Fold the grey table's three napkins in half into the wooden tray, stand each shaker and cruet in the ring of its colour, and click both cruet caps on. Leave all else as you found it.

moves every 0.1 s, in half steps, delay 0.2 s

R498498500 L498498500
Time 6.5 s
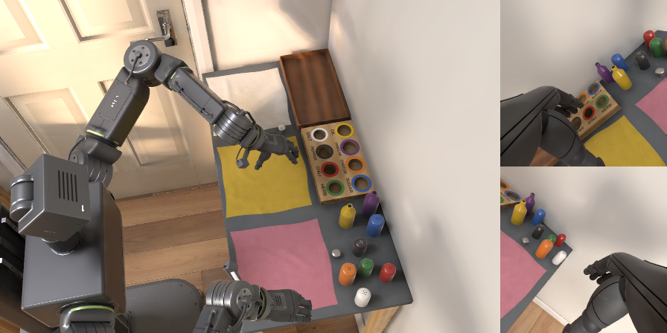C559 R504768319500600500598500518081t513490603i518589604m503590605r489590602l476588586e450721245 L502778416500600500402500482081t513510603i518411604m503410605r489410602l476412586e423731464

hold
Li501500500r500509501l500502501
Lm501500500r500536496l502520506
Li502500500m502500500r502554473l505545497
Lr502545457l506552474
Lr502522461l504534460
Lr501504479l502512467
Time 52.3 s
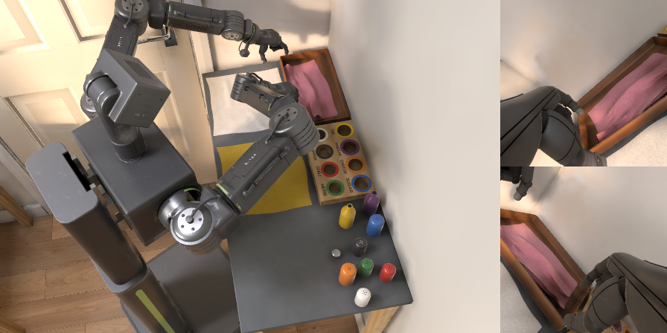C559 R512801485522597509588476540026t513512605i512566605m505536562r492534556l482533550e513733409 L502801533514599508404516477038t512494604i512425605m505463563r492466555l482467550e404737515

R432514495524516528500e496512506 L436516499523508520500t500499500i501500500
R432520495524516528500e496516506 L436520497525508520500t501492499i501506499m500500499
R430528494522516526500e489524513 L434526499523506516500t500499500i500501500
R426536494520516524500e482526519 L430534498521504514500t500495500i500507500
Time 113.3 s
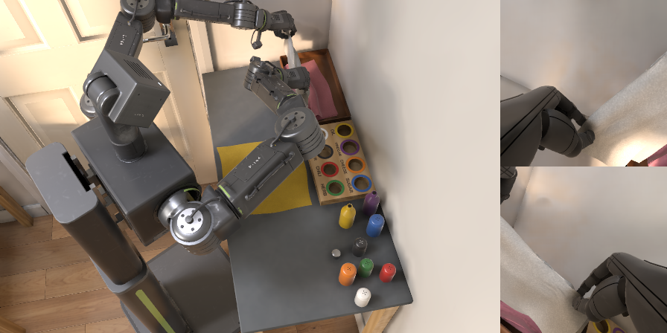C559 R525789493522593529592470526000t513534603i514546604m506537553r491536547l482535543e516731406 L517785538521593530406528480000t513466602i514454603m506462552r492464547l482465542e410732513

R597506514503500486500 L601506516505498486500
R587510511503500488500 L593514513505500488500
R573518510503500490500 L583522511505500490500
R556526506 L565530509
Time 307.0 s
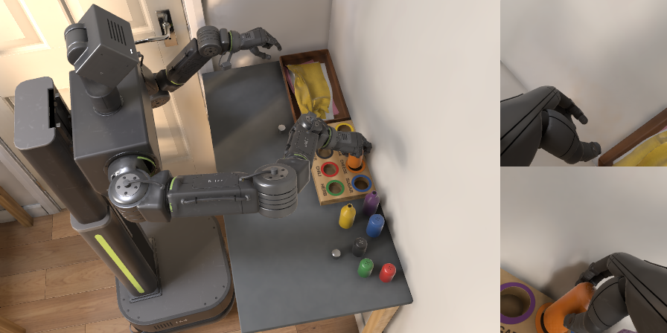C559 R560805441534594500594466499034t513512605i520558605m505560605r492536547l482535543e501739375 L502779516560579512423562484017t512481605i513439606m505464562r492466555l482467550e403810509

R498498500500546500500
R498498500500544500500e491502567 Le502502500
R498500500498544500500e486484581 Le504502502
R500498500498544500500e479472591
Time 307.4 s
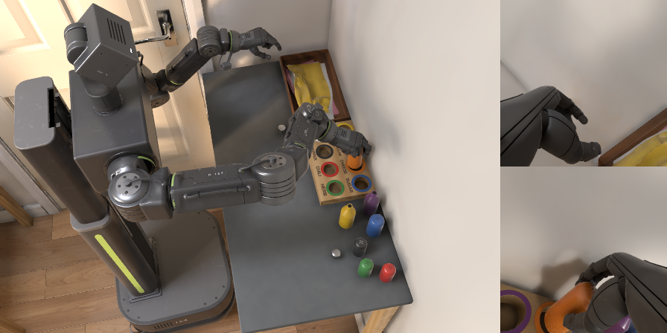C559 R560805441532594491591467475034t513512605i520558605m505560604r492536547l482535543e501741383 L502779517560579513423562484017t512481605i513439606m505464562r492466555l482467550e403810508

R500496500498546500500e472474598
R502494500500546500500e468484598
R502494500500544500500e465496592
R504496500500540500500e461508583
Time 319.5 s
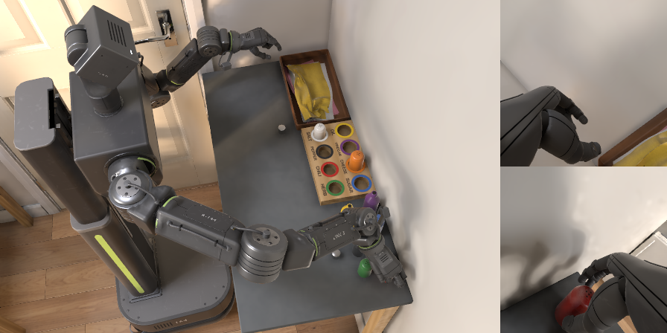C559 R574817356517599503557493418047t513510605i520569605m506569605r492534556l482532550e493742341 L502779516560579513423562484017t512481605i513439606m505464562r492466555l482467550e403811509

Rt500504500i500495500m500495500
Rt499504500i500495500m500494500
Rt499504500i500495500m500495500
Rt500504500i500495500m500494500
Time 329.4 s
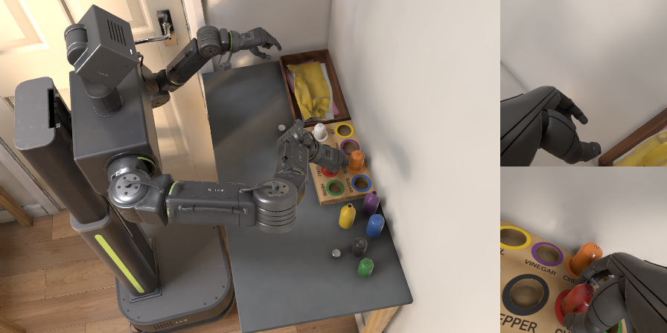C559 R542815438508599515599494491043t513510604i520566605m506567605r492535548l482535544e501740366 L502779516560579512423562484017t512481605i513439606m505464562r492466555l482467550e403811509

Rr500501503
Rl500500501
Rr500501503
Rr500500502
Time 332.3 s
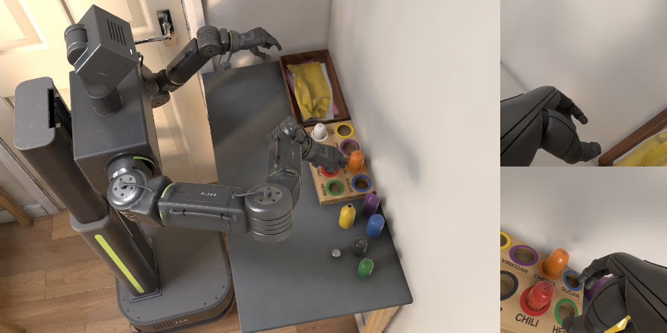C559 R537798425512599505599488494048t513509604i520569605m506569605r492534556l482533550e498728355 L502779516560579512423562484017t512481605i513439606m505464562r492466555l482467550e403811509

R506492368498496504500e439500385
R510494368500496506500e431516384
R514496369500496506500e425530388
R522498371500496506500e422542396
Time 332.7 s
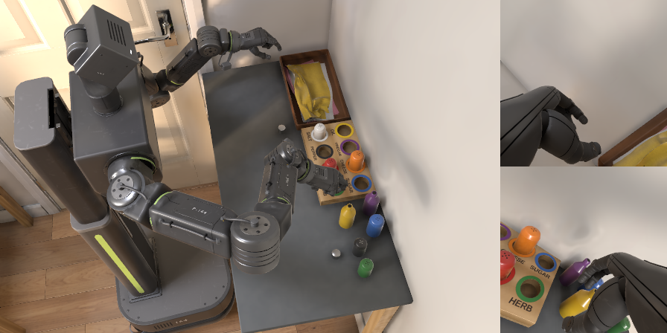C559 R537796405513599500599487498048t513509604i520569605m506569605r492534556l482533550e490726337 L502779516560579512423562484017t512481605i513439606m505464562r492466555l482467550e403810509

R534502380500496504500e432542418
R547506389498496504500
R558510402498496504500
R563512415
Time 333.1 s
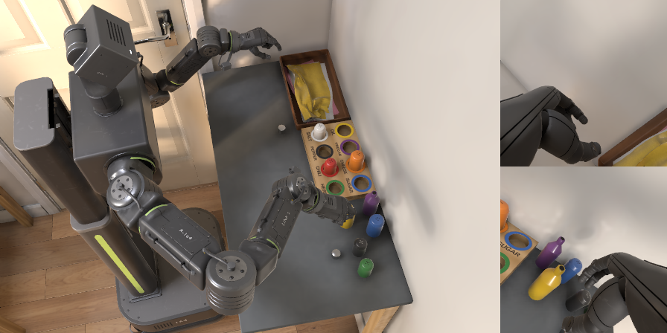C559 R540796385509600501600491500048t513509604i520569605m506569605r492534556l482533550e478731320 L502779516560579512423562484017t512481605i513439606m505464562r492466555l482467550e403810509

R562516427500498502500
R559520436500498502500
R550526448
R543532459
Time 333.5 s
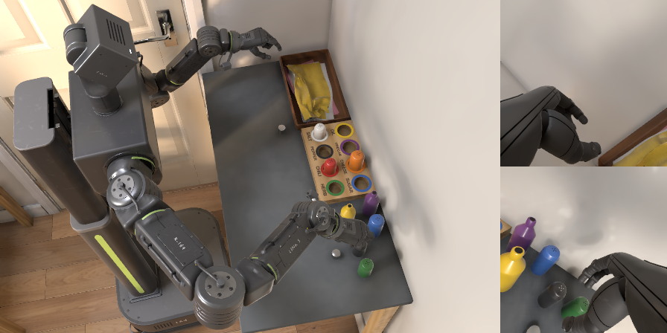C559 R550798370507600500600493502048t513509604i520569605m506569605r492534556l482533550e473734316 L502779516560579513423562484017t512481605i513439606m505464562r492466555l482467550e403810509

R532536470
R524536480
R513524489
hold
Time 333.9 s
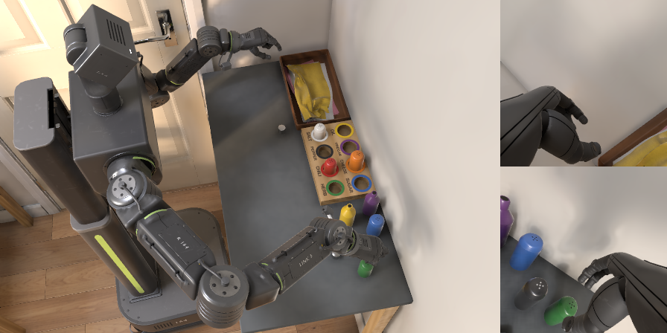C559 R558803362506600501600494503048t513509604i520569605m506569605r492534556l482533550e475736317 L502779516560579513423562484017t512481605i513439606m505464562r492466555l482467550e403810509

hold
R498500500
hold
hold
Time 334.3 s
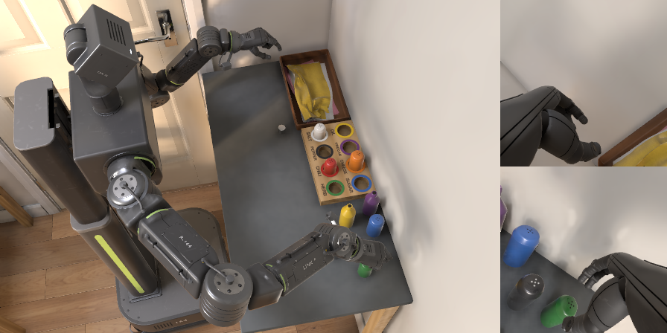C559 R559806361506600500600494503048t513509604i520569605m506569605r492534556l482533550e476737318 L502779516560579513423562484017t512481605i513439606m505464562r492466555l482467550e403810509

hold
hold
R498498502
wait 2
R498504504500498498500e500512500 Le511512507
R498512504
R498520502
R498524502
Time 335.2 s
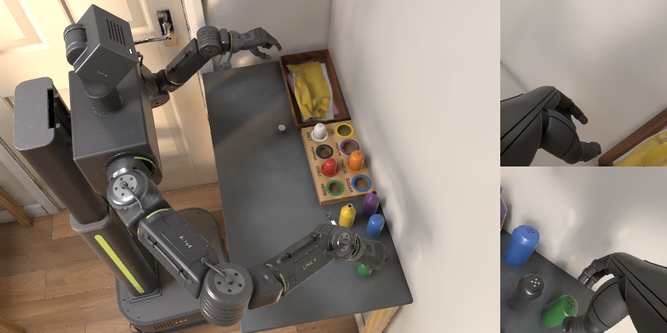C559 R560807361507600500600493503048t513509604i520569605m506569605r492534556l482533550e476737318 L502779516560579513423562484017t512481605i513439606m505464562r492466555l482467550e403810509

R498526502
R498526502
R498526502
R498524500
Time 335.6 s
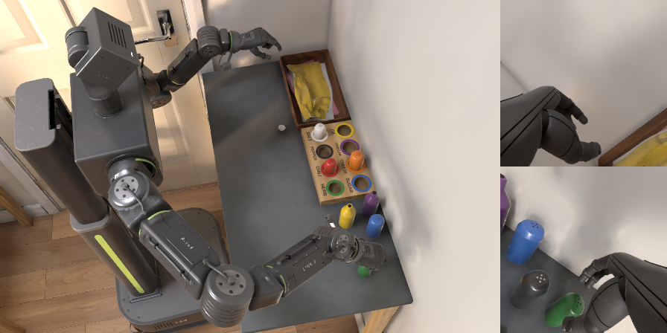C559 R560810361507600500600493504048t513509604i520569605m506569605r492534556l482533550e477740318 L502779516560579512423562484017t512481605i513439606m505464562r492466555l482467550e404811509

R498522500
R496522500
hold
hold
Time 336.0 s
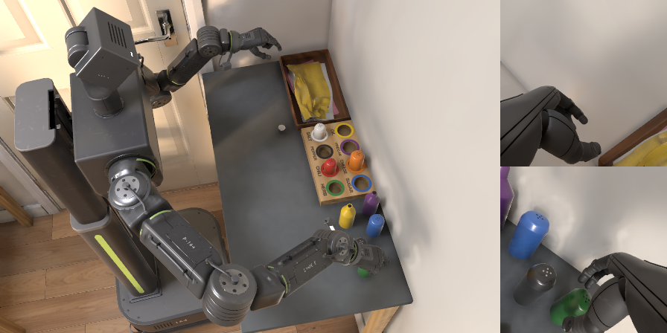C559 R560815361507600501600493504048t513509604i520569605m506569605r492534556l482533550e478741319 L502779516560579513423562484017t512481605i513439606m505464562r492466555l482467550e404811509

R498502502
hold
hold
R498498500
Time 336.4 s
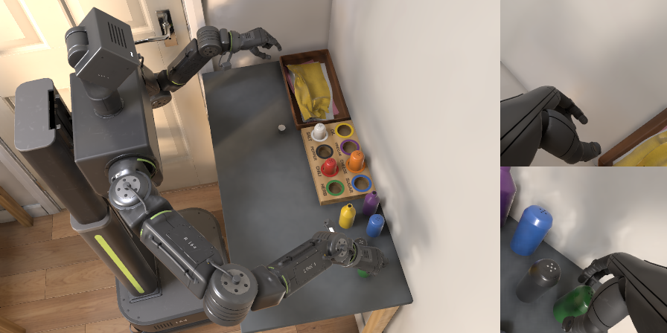C559 R559817361507600501600493504048t513509604i520569605m506569605r492534556l482533550e478742319 L502779516560579513423562484017t512481605i513439606m505464562r492466555l482467550e404811509

Rt500506500i500495500m500495500
hold
Ri500495500m500495500
Rt500504500i500495500m500495500
Rt500504500m500495500
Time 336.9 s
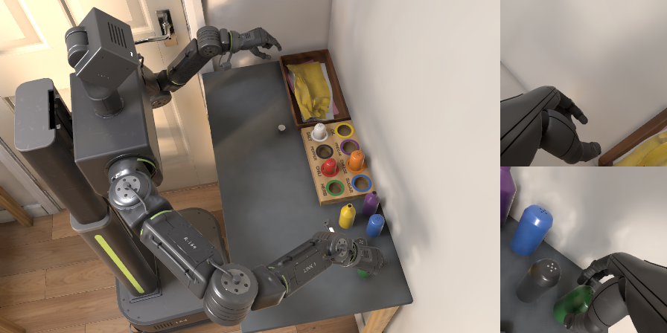C559 R559817361507600501600493504039t513514604i520565605m506565605r492534556l482533550e478742319 L502779516560579513423562484017t512481605i513439606m505464562r492466555l482467550e404811509

Ri500496500m500495500
Rt500501500i500496500m500495500
Rt500499500i500496500m499500500
Ri500496500
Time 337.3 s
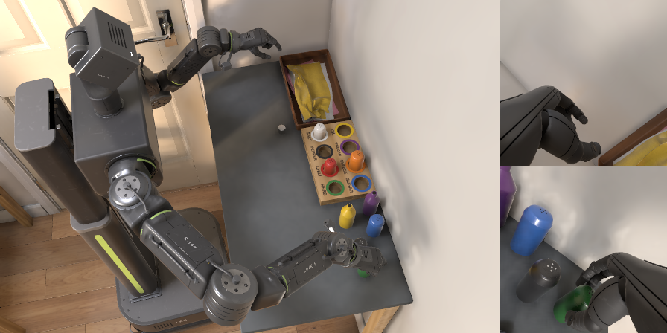C559 R559817361507600501600493504032t513516604i520560605m506561606r492534556l482533550e478742319 L502779516560579513423562484017t512481605i513439606m505464562r492466555l482467550e404811509

Ri500496500m500501499
Ri500496500
Rt500503500i499500500m500498500
Rt500508499i499499499m500496499r500500498l500500499
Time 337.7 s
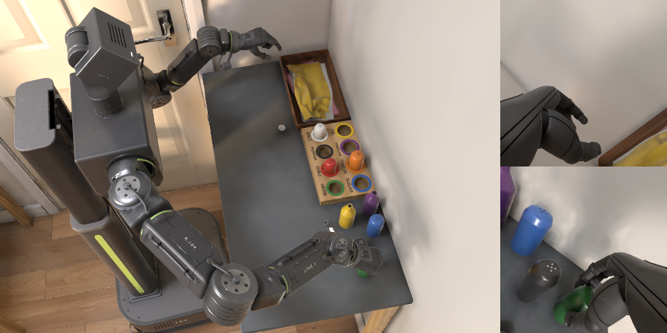C559 R559817361507600501600493504032t513514604i521556605m505561605r492534556l482533550e478742319 L502779516560579513423562484017t512481605i513439606m505464562r492466555l482467550e404811509

Rt500509499l500500498
Ri500497499r500500497
Rt500508499i500496499m500496499l501500498
Rt500509498i499495499m500495499r500500498l501500498
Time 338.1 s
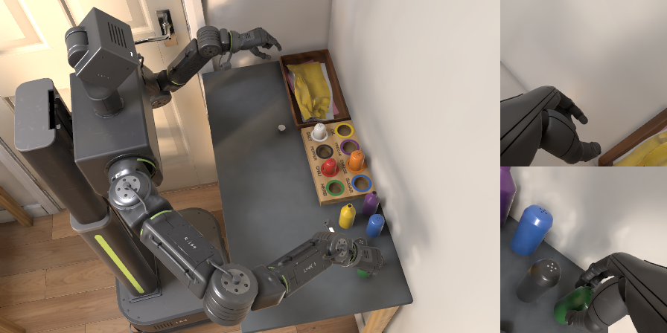C559 R559817361507600501600493504029t513517604i520556605m505560605r492534554l482533549e478742319 L502779516560579513423562484017t512481605i513439606m505464562r492466555l482467550e404811509

Rt500510498r500500498
Rt501511498i499495499m500493498r500500498l500500498
Rr500500498l500500498
Rt501511498i500494499r500500498
Rt501512498r500500498l500500498
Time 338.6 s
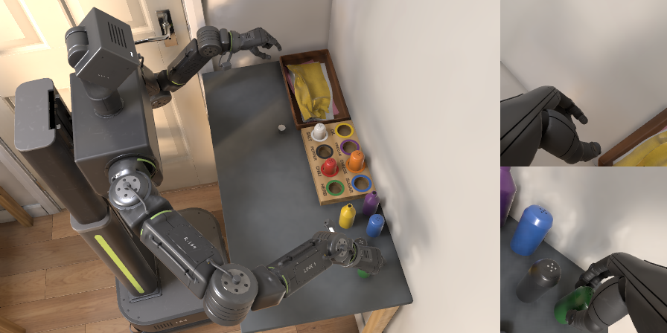C559 R559817361507600501600493504028t513517604i520556605m505559605r492533551l483533546e478742319 L502779516560579513423562484017t512481605i513439606m505464562r492466555l482467550e404811509

Rr500501498l500501498
hold
Rt501513497
Rm499493498r499501499l500501499
hold
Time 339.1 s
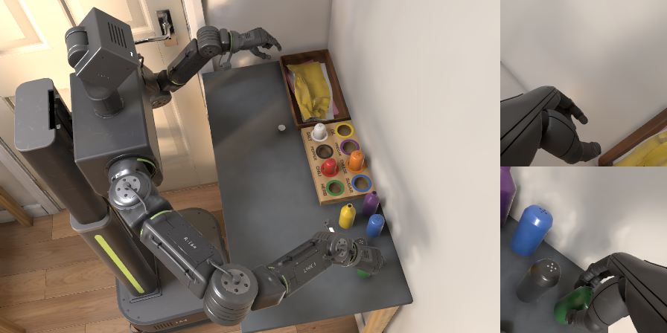C559 R559817361507600501600493504028t513517604i521555605m505559605r492534548l482534543e478742319 L502779516560579513423562484017t512481605i513439606m505464562r492466555l482467550e404811509

Rt501513497
R498496500t501514497i499494498m500492498r500501499l500501500
R498484500
R496468498r500501499
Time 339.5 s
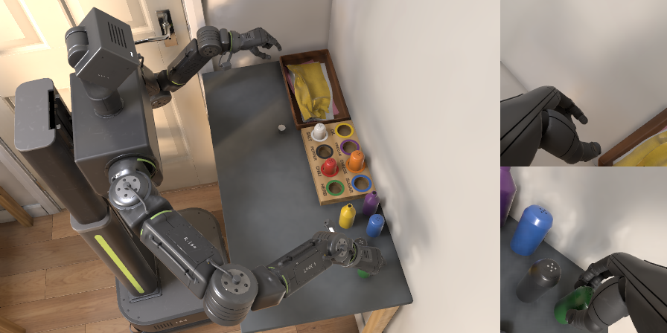C559 R559817361507600501600493504027t513517604i521555605m505559605r491535548l482535543e478742319 L502779516560579513423562484017t512481605i513439606m505464562r492466555l482467550e404811509

R494450498m500492497
R488438497
R472432500
R454434504
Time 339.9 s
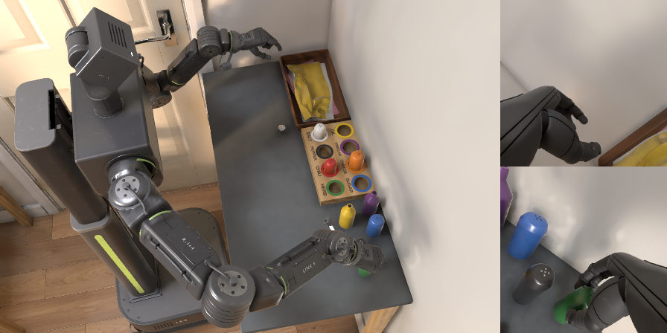C559 R559812361507600501600493504027t513517604i520555605m505559605r491536547l482535543e477741318 L502779516560579513423562484017t512481605i513439606m505464562r492466555l482467550e404811509

R433442513
R422452526
R422468548500498500500e479490486
R430482573500496500500
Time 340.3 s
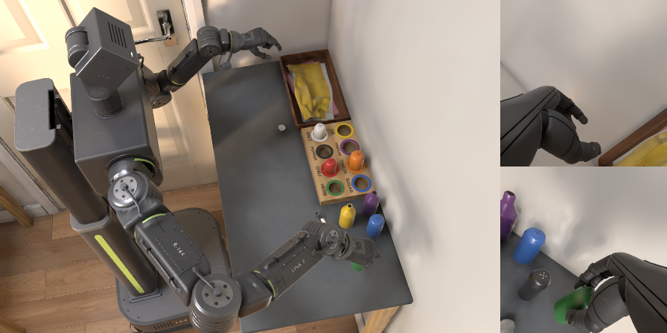C559 R552802362507600501600493504027t513517604i520555605m505559605r491536547l482535543e471739313 L502779516560579513423562484017t512481605i513439606m505464562r492466555l482467550e404811509

R443492592500494500500
R452498605500492500500
R459498611
R465500614500494502500t500515497
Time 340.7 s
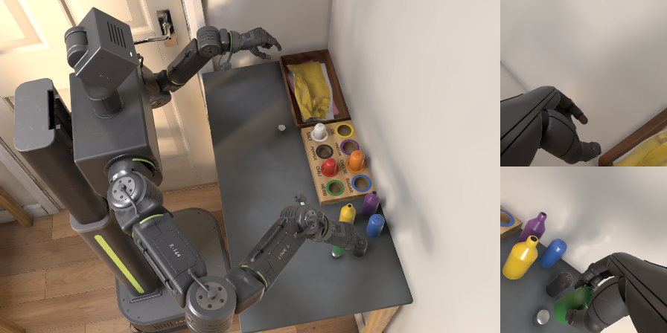C559 R541799373508600501600492506027t513517604i520555605m505559605r491536547l482535543e469738312 L502779516560579513423562484017t512481605i513439606m505464562r492466555l482467550e404811509

R471500616e569486568
R479500615e570484576
R487504613500498500500e570488584
R495506608e565494587
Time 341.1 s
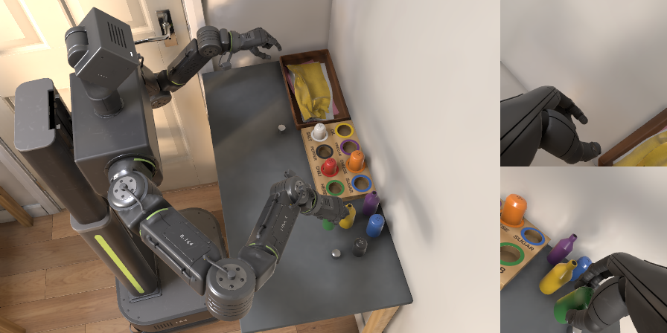C559 R536799391507600500599493508027t513517604i520555605m505559605r491536547l482535543e478736320 L502779516560579513423562484017t512481605i513439606m505464562r492466555l482467550e404811509

R502510600e559498589
R511512591
R518516578
R525518566
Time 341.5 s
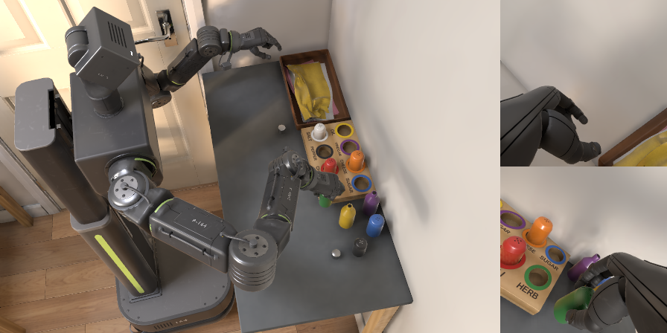C559 R536801408507600500599493509027t513517604i520555605m505559605r491536547l482535543e489735334 L502779516560579513423562484017t512481605i513439606m505464562r492466555l482467550e404811509

R530520553
R533520541
R532518531
R526516522
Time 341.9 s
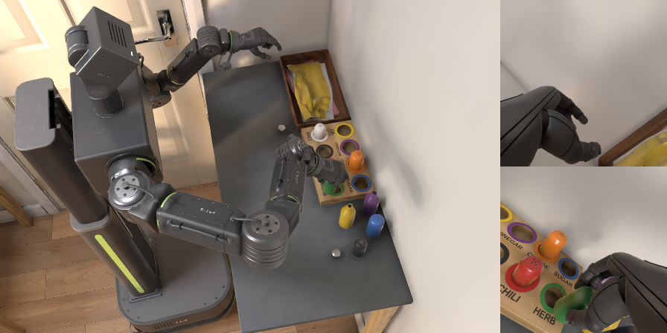C559 R540804419507600500599493509027t513517604i520555605m505559605r491536547l482535543e495736345 L502779516560579513423562484017t512481605i513439606m505464562r492466555l482467550e404811509

R517508513
R508504507
hold
hold
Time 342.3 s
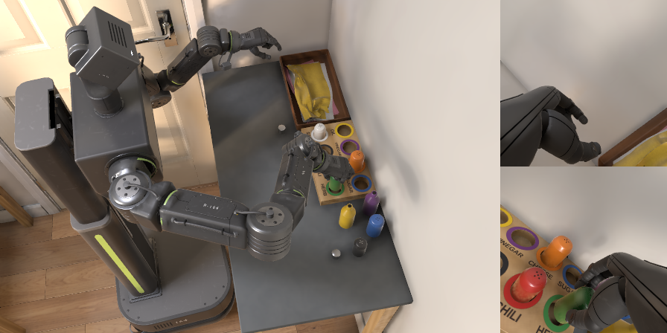C559 R545807422507600500599493509027t513517604i520555605m505559605r491536547l482535543e497738351 L502779516560579512423562484017t512481605i513439606m505464562r492466555l482467550e404811509

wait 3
R498498498
hold
hold
R498500498
R498502498
R498504498
R498504500
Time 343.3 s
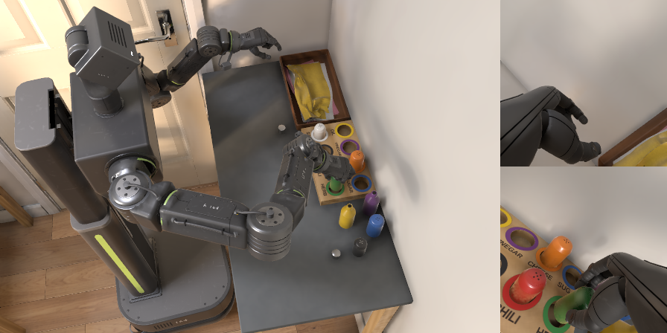C559 R545807422507600500599493509027t513517604i520555605m505559605r491536547l482535543e497739351 L502779516560579512423562484017t512481605i513439606m505464562r492466555l482467550e404811509

R496506500
R496508500e502498506
R498512500
R498512500
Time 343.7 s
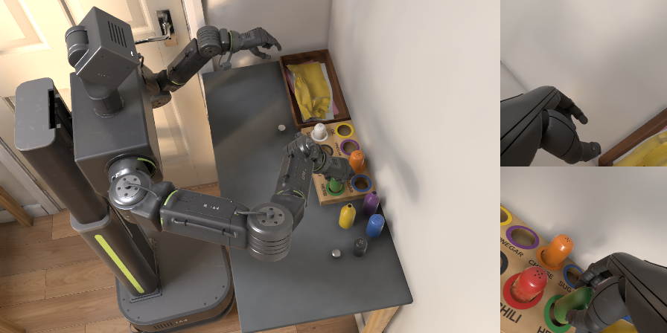C559 R545808422507600500599493509027t513517604i520555605m505559605r491536547l482535543e498739351 L502779516560579512423562484017t512481605i513439606m505464562r492466555l482467550e404811509

R498512500
R498512498
R498512498
R498512498
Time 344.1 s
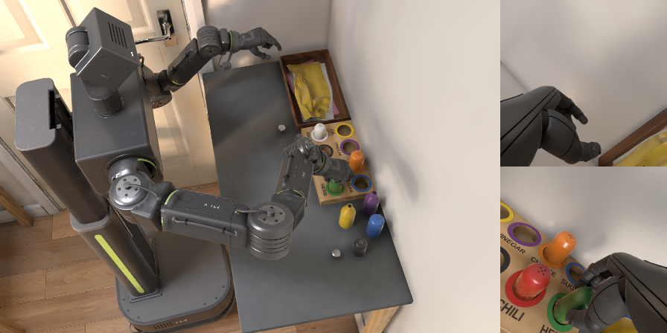C559 R545810422507600500599493509027t513517604i520555605m505559605r491536547l482535543e498740352 L502779516560579512423562484017t512481605i513439606m505464562r492466555l482467550e404812510

R498512500
R498512500
R498512500
R498512500
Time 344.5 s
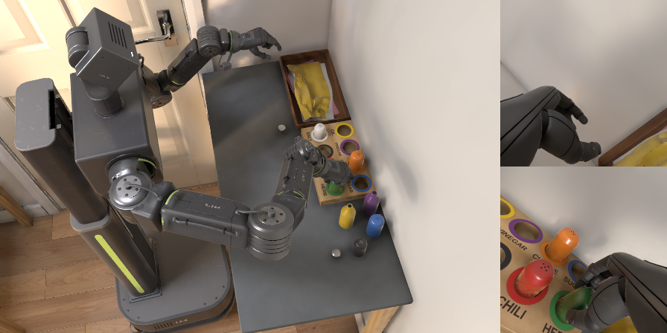C559 R545812422507600500599493509027t513517604i520555605m505559605r491536547l482535543e498741352 L502779516560579512423562484017t512481605i513439606m505464562r492466555l482467550e404812510

R498512498
R498512498
R498510498
hold
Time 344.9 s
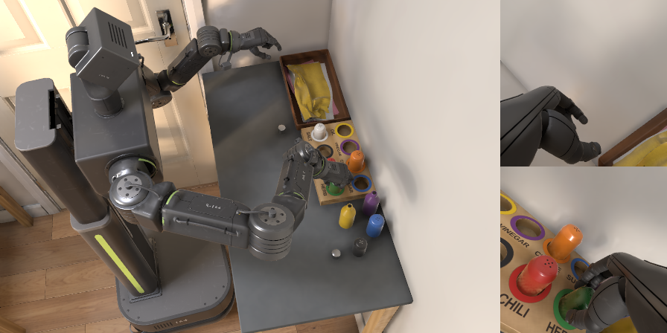C559 R545815422507600500599493509027t513517604i520555605m505559605r491536547l482535543e498742353 L502779516560579512423562484017t512481605i513439606m505464562r492466555l482467550e404812510

R498498498
hold
hold
hold
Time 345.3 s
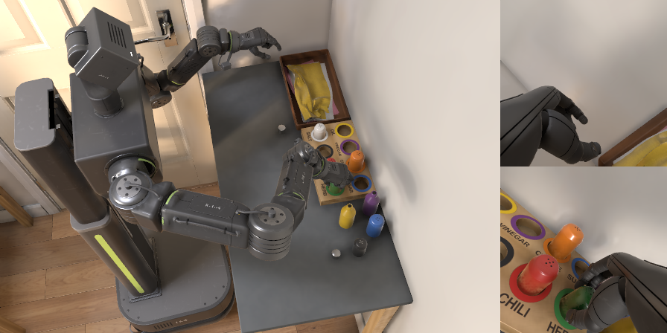C559 R545815422507600500599493509027t513517604i520555605m505559605r491536547l482535543e498743353 L502779516560579512423562484017t512481605i513439606m505464562r492466555l482467550e404812510

hold
R498498500
Rt500508499i499497500m500496499
Rt501500500i500499500m500499500
Rt500499500i500501500m500501500
Rt500499500i500502500m500502500
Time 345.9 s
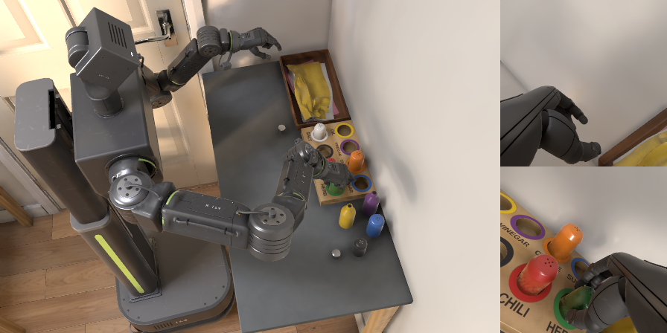C559 R545815422507600500599493509027t513517604i520555605m505559605r491536547l482535543e498743353 L502779516560579512423562484017t512481605i513439606m505464562r492466555l482467550e404812510

Rt500498500i500503500m500502500
Rt500497500i500503500m500503500
Rt500492500i500511500m500508500r500500502l500498502
Rt500494500i500511500r500499503l500499502
Rt500496500r500498506l501498505
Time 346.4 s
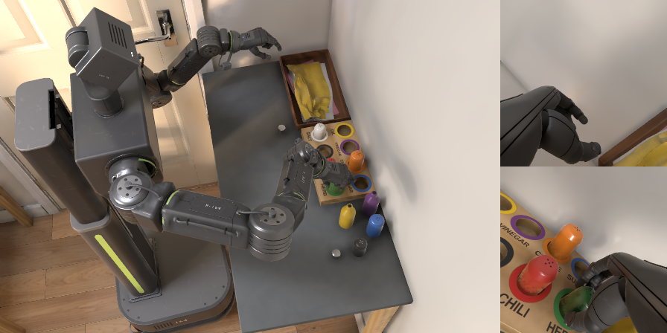C559 R545815422507600500599493509034t513514605i521559605m505563605r491536547l482535543e498743353 L502779516560579512423562484017t512481605i513439606m505464562r492466555l482467550e404812510

Rt500499500r500499503l501499503
Ri499502500l500500502
Rr500500502l500500501
Rl500500501
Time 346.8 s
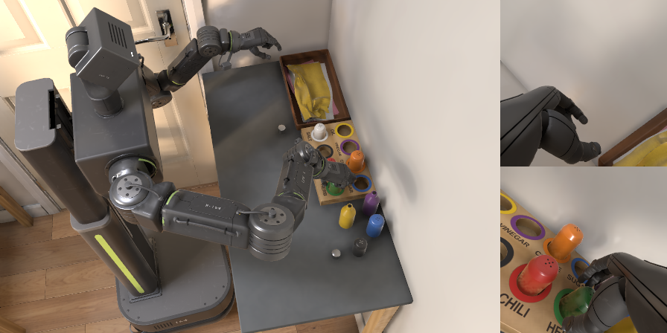C559 R545815422507600500599493509048t513509605i520569605m505569605r492534552l482533547e498743353 L502779516560579512423562484017t512481605i513439606m505464562r492466555l482467550e404812510

hold
Rr500500502l500500501
Rl500500501
Rl500500501
Rr500500501l501500501
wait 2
R498484498l500500501
R498468498
R496448498
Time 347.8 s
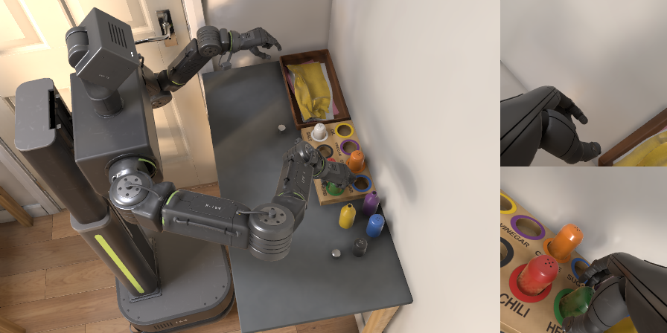C559 R545815422507600500599493509048t513509605i520570605m505569605r492534555l482533549e498743353 L502779516560579512423562484017t512481605i513439606m505464562r492466555l482467550e404812510

R494436498
R489430483
R485428465500500498500e481460456
R483438438e471464436
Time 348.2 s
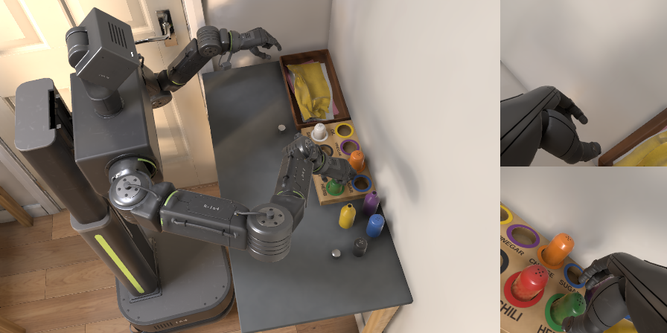C559 R544807422507600501599493509048t513509605i520570605m505569605r492534555l482533550e497740351 L502779516560579512423562484017t512481605i513439606m505464562r492466555l482467550e404812510

R485448417500502496500e462472423
R494468399e453488410
R505482390e449496412
R513492387
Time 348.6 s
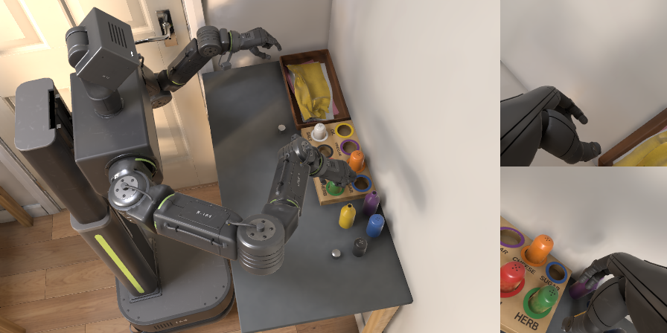C559 R542797412509600501599491509048t513509605i520570605m505569605r492534555l482533550e493734342 L502779516560579512423562484017t512481605i513439606m505464562r492466555l482467550e404812510

R519496387
R523500389500500502500
R530504396
R541512409500500502500
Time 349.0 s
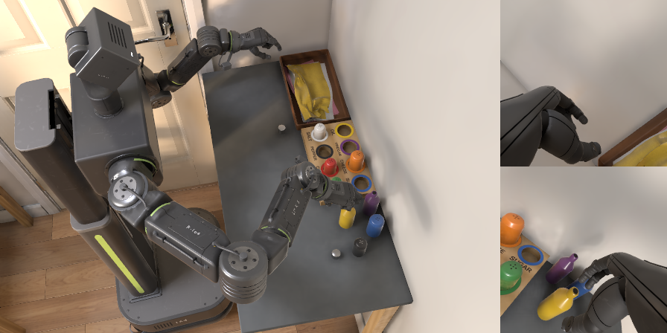C559 R545796394509600501599491508048t513509605i520570605m505569605r492534555l482533550e485734328 L502779516560579512423562484017t512481605i513439606m505464562r492466555l482467550e404812510

R550522424500500502500e485504485
R551532444e500504500
R543538459e509510509
R530542474
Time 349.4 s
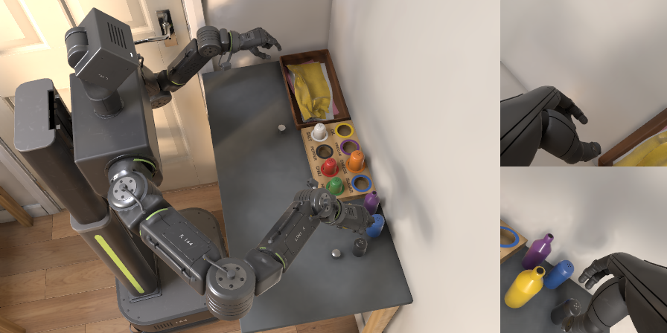C559 R551798380507600501599493509048t513509605i520570605m505569605r492534555l482533550e479736320 L502779516560579513423562484017t512481605i513439606m505464562r492466555l482467550e404812510

R519542483
R509530491
R502514496500500500500
R500504500
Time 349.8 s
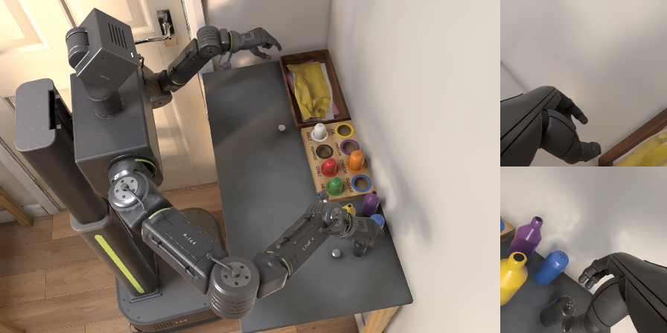C559 R557805375507600501599493509048t513509605i520570605m505569605r492534555l482533550e480738321 L502779516560579513423562484017t512481605i513439606m505464562r492466555l482467550e405812510

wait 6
R498498502
hold
hold
R498504502
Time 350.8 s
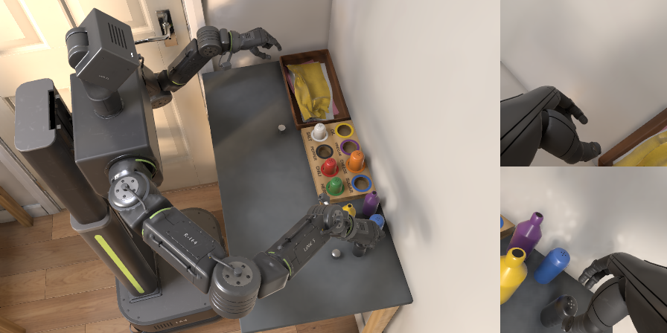C559 R557806375507600501599493509048t513509605i520570605m505569605r492534555l482533550e480739322 L502779516560579513423562484017t512481605i513439606m505464562r492466555l482467550e405812510

R498512504
R498520504
R498524504
R498526502
R498526500
